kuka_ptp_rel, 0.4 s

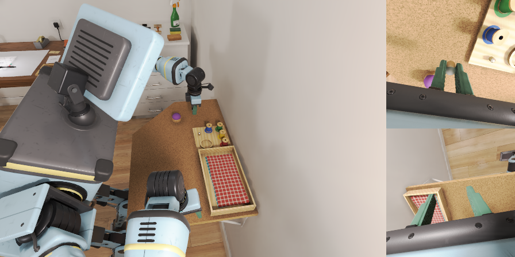R joints 141 59 -94 138 -88 88 -12, 403 -229 172, 24 0 -97, -97 0 -24, 60. L joints 119 60 -87 102 88 -92 42, 515 346 87, 0 2 -100, 0 -100 -2, 18. Torso joints 344. Base. Camera 367 -470 812, 12 68 -72, 99 -15 2

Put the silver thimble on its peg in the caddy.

R: PTP_REL {A1 -0.05, A2 -0.03, A3 -0.02, A4 -0.01, A5 -0.04, A6 -0.01, A7 0.02}
L: PTP_REL {A1 -0.81, A2 -10.78, A3 0.13, A4 -0.72, A5 -0.82, A6 -0.12, A7 10.02}
L: GRIP(9.0)
